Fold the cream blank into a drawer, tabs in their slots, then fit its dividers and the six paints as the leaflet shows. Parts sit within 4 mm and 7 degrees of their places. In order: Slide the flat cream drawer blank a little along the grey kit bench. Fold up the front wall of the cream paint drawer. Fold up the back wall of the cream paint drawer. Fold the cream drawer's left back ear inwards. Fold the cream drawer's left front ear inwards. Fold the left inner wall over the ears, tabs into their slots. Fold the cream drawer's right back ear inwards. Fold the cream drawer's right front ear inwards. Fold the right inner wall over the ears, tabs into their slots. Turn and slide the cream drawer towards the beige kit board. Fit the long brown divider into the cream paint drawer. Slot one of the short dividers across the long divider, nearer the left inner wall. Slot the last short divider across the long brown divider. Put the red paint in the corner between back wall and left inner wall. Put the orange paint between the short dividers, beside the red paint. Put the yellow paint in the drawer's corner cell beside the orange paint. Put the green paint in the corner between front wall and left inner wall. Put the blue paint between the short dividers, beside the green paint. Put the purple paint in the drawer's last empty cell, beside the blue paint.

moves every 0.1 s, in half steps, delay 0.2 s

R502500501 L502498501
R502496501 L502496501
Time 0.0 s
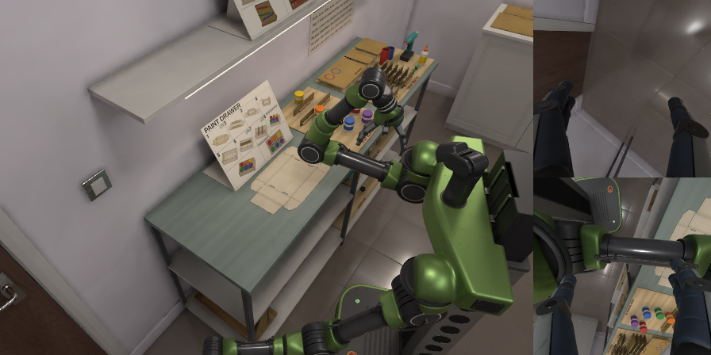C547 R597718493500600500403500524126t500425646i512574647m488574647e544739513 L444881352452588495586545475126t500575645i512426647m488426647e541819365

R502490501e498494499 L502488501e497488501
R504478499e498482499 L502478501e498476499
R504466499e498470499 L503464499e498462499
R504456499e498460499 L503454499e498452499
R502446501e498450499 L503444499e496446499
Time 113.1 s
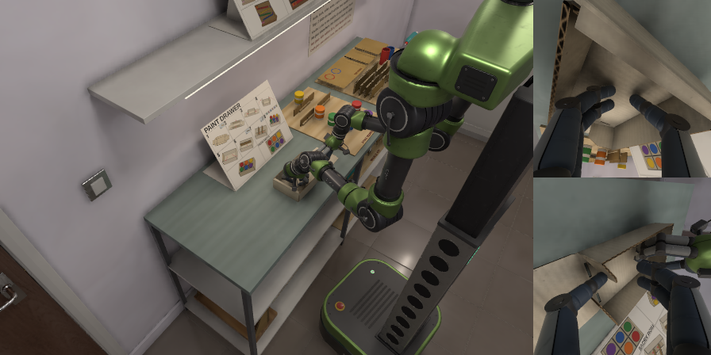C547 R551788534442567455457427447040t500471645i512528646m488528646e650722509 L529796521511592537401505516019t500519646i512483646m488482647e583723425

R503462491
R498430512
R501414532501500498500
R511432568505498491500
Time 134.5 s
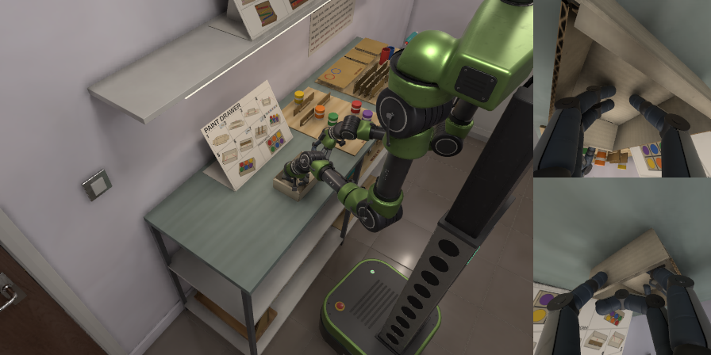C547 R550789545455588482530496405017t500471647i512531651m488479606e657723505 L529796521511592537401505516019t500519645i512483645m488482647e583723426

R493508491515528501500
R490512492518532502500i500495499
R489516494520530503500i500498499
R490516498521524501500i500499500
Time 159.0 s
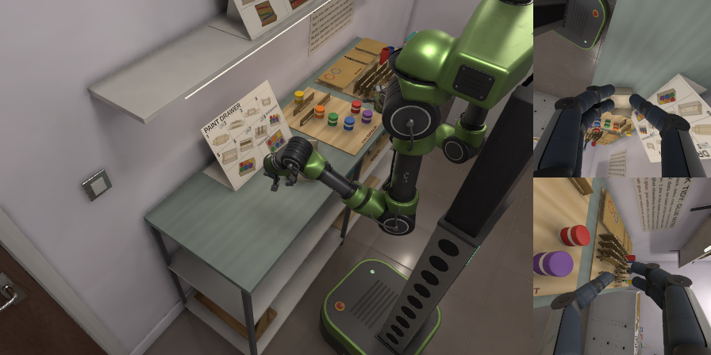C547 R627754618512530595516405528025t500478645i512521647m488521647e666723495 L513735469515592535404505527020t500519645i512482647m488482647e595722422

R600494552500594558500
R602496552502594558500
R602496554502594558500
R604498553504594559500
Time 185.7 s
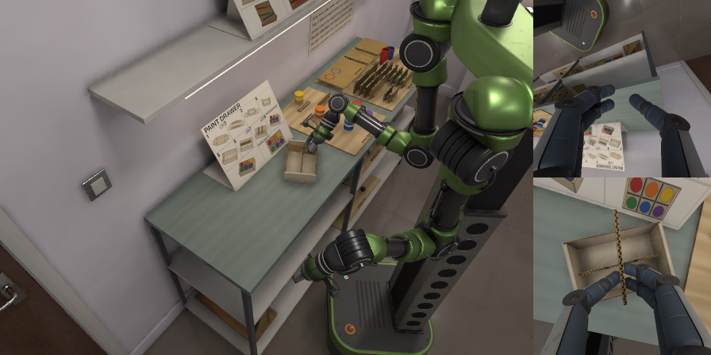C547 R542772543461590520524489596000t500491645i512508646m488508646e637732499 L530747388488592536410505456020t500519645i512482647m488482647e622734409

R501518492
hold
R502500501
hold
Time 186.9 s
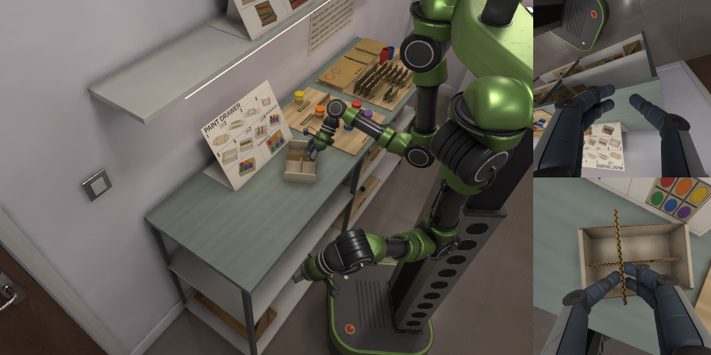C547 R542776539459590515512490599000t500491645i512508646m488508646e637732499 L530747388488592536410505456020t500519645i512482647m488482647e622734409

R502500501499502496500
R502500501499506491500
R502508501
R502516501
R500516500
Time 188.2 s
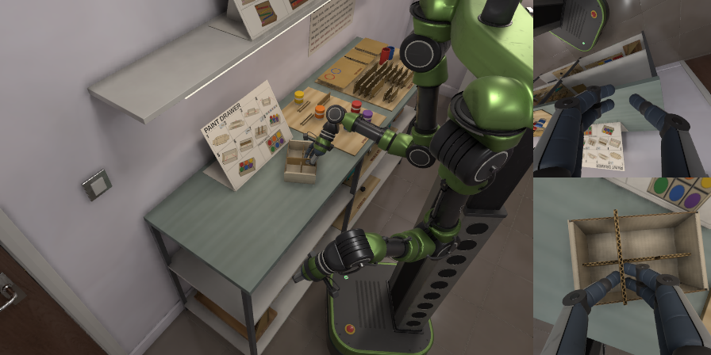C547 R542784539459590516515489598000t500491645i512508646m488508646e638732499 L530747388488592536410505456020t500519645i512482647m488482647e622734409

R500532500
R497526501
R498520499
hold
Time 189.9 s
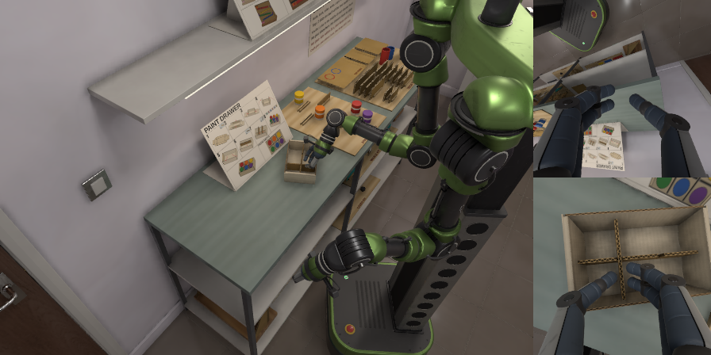C547 R542785539459590516516489598016t500483645i512516646m488516646e639731498 L530747388488592536410505456020t500519645i512482647m488482647e622734409

R530484628498568499500m500501500
R530496639500574500500
R531500641500574500500
R531500641500574500500
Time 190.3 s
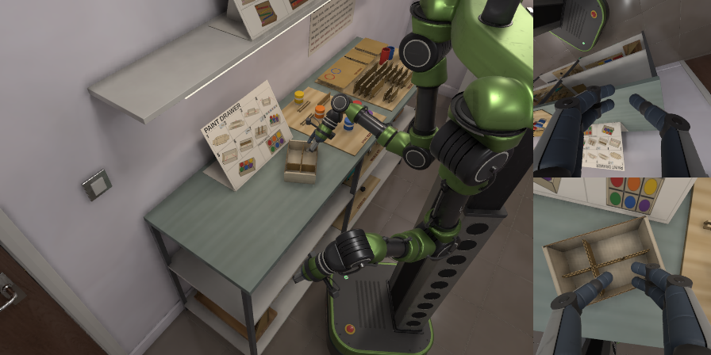C547 R546774554464590526541490591025t500478645i512521646m488520646e635732497 L530747388488592536410505456020t500519645i512482647m488482647e622734409

R531500641500574500500
R529500641502576501500
R529500641503576499500
R529498641503576499500
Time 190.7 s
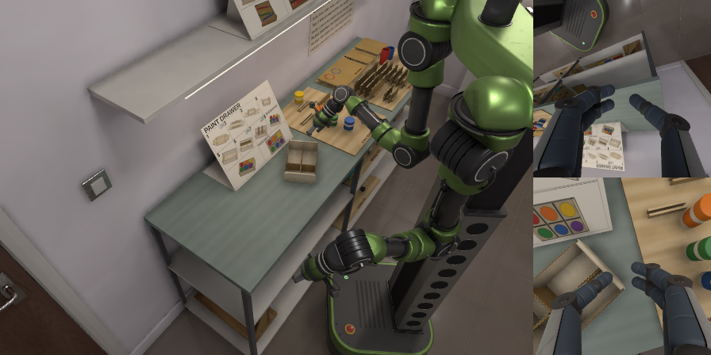C547 R551774579479590538576491565025t500478645i512521646m488521646e627734501 L530747388488592536410505456020t500519645i512482647m488482647e622734409

R529498641501574498500
R531498643500574500500
R529498643502574501500
R531498643502576501500
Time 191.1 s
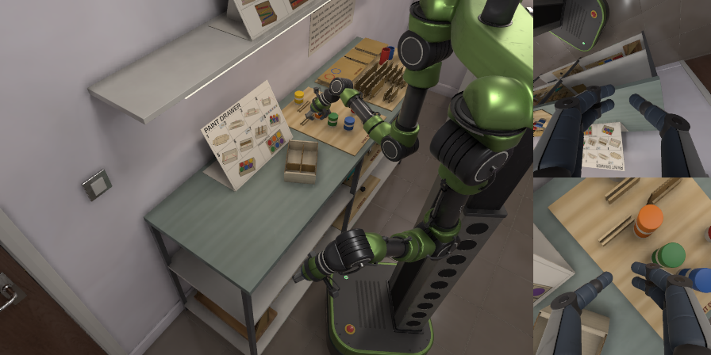C547 R557774606500590543597490520025t500478645i512521646m488521646e617735515 L530747388488592536410505456020t500519645i512482647m488482647e622734409

R529498643503574499500
R529500643501574498500
R529506641501572498500
R528514634502568501500
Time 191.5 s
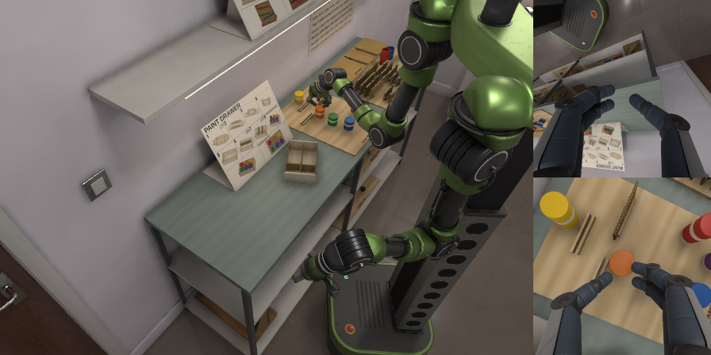C547 R562774631519590538597490477025t500478645i512521646m488521646e608733532 L530747388488592536410505456020t500519645i512482647m488482647e622734409

R521532595502550501500
R509548550
R503542514
hold
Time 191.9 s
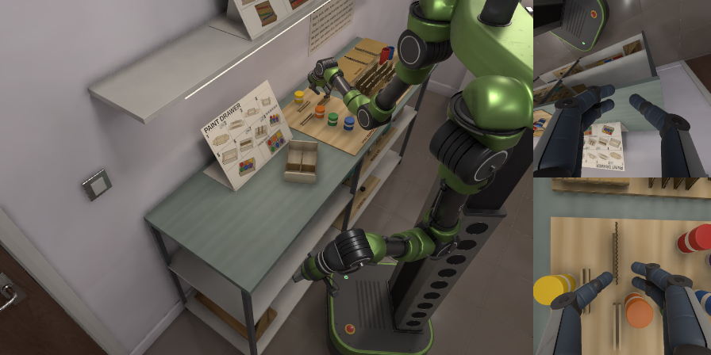C547 R567778651531591529582489444025t500478645i512521646m488521646e601727548 L530747389488593536410505456020t500519645i512482647m488482647e622734409

hold
hold
hold
R501514498t500503500i500496500m500497500
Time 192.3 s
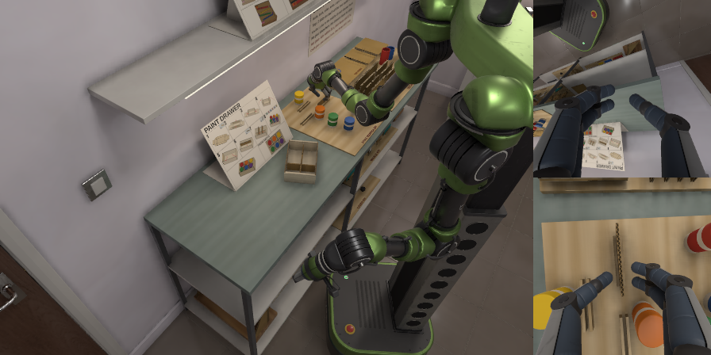C547 R567782652532590529581490442025t500478645i512521646m488521646e601727548 L530747388488592536410505456020t500519645i512482647m488482647e622734409

R501528498t500504500i500495500m500496500
R501542498m500496500
R501542498t500504500i500495500m500496500
R501530498t500504500i500495500m500496500
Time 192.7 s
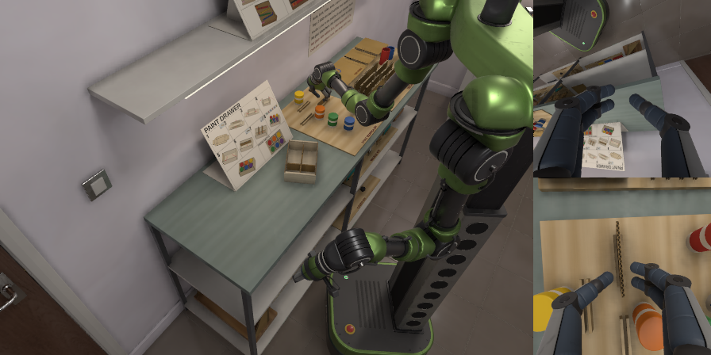C547 R567784652532590529581490442021t500480645i512519647m488519646e601727548 L530747388488593536410505456020t500519645i512482647m488482647e622734409

Ri500495500m500496500
R503502499t500504500i500495500m500496500
Rt500504500i500495500m500496500
Ri500495500m500496500
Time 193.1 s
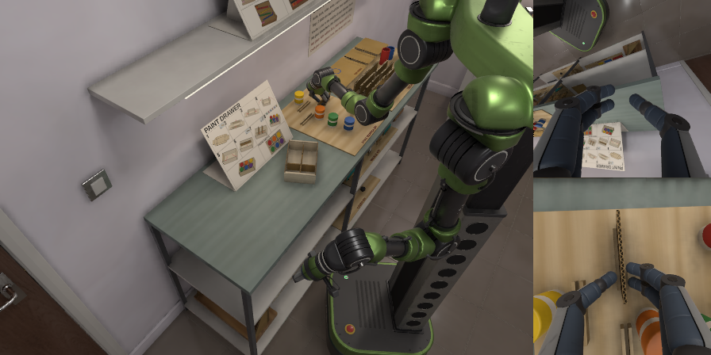C547 R566790652532590529581490442011t500485645i512512647m488514646e600726549 L530747388488593536410505456020t500519645i512482647m488482647e622734409

R501496496t500504500i500495500m500496500
R501484496t500504500i500495500m500496500
R501464496t500499500i500500499m500496500
R501424496i500500499m500495500
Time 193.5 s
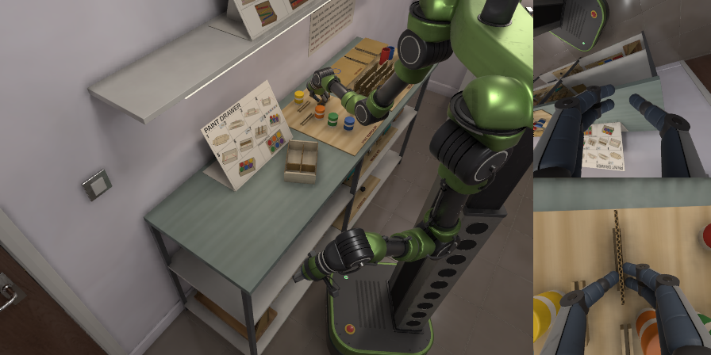C547 R567790652532590529581490442003t500488645i512508647m488509646e600726549 L530747388488593536410505456020t500519645i512482647m488482647e622734409

R498392487500494500500t500504498i500495498m500498499
R493398455500474500500t500511496i500491497m500496497
R486430416500452500500t500516493i500487495m500493496
R479468388501434498500t500516493m500490495
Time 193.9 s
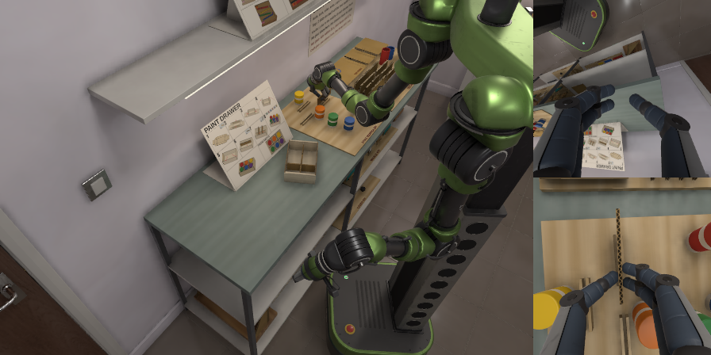C547 R566777651531590530582490444002t500488645i512508647m488507647e602728546 L530747388488593536410505456020t500519645i512482647m488482647e622734409

R477486377500428500500t500514494i500488495
R476496374500426500500
R475500376500424500500i500487494
R475502376500424500500
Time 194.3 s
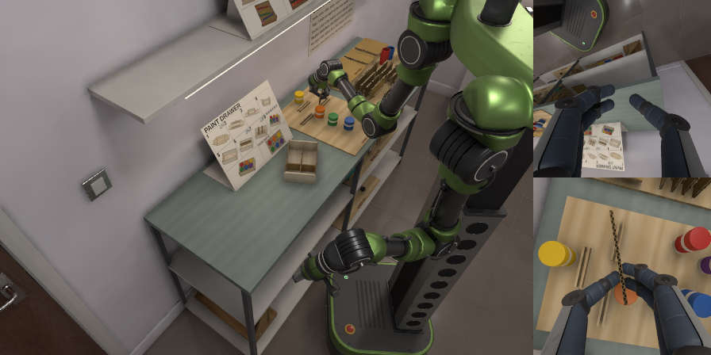C547 R563771636521590538595490472000t500491644i512507647m488508646e607732534 L530747388488593536410505456020t500519645i512482647m488482647e622734409

R475502376498424499500
R475502376498424499500
R475500376498424499500
R474500378499424502500
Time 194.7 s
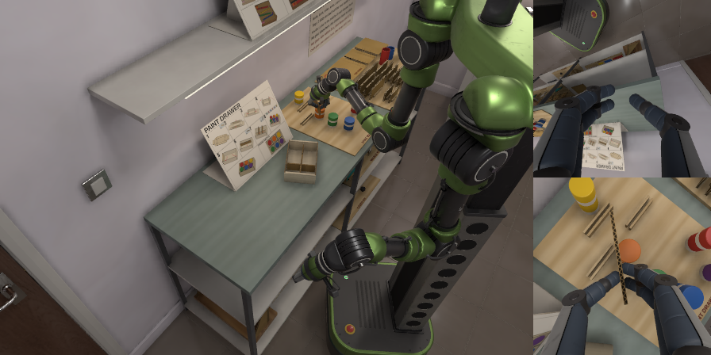C547 R558771615503590544598489516000t500491645i512507647m488508646e615735519 L530747388488593536410505456020t500519645i512482647m488482647e622734409

R474502378497424501500
R474502378497424501500
R474502378498424499500
R474502378500424500500
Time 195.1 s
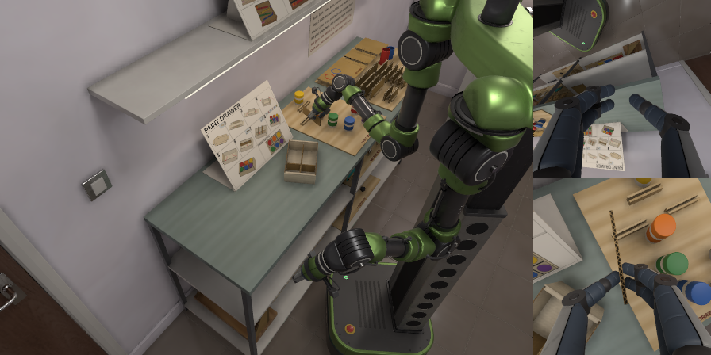C547 R553771594484590541582489557000t500491645i512507647m488508646e620735509 L530747388488593536410505456020t500519645i512482647m488482647e622734409

R474502378498424499500
R474502380497424501500
R476506385497428501500
R482520410497444501500
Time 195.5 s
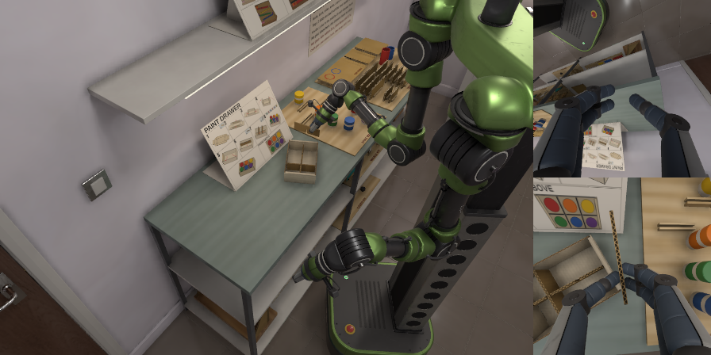C547 R548771570467590528544489589000t500491645i512507647m488508646e626734502 L530747388488592536410505456020t500519645i512482647m488482647e622734409

R488534440498462499500
R495532473
R498520489
R501506498
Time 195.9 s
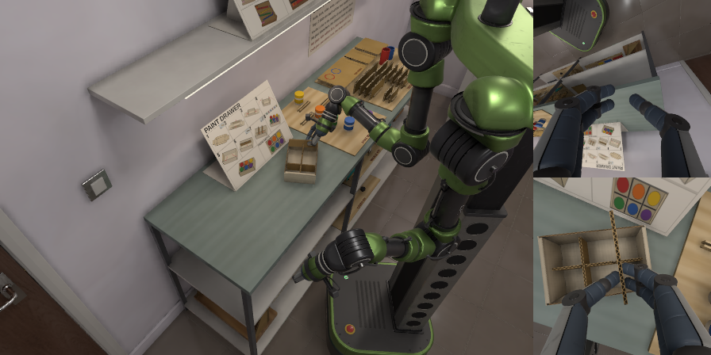C547 R545775555460590516514489598000t500491645i512507647m488508646e628734502 L530747388488592536410505456020t500519645i512482647m488482647e622734409

hold
hold
R500498500500508494500
R497498501500516489500
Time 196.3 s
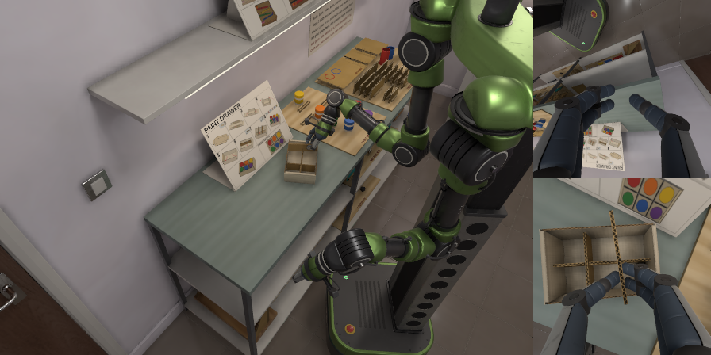C547 R544776555459590515513490599000t500491645i512507647m488508646e628734502 L530747388488592536410505456020t500519645i512482647m488482647e622734409

R497504501500514489500
R499512502
R499514502
R497510501
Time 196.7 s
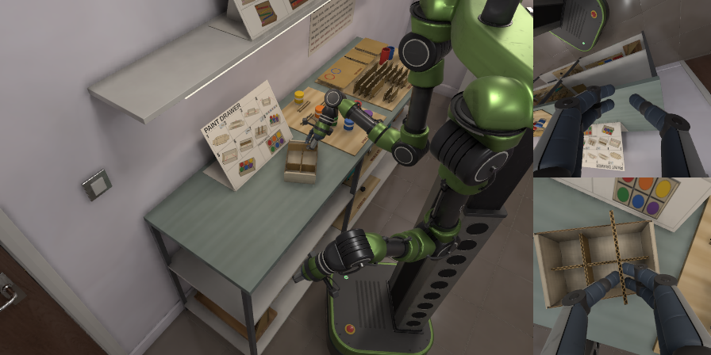C547 R544777555465592517519489598000t500491645i512507647m488508646e628734503 L530747388488592536410505456020t500519645i512482647m488482647e622734409

R500512500499502504500
R503520499500502506500
R507528498501500509500t500512495i500486494m500489495
R509534499503500510500
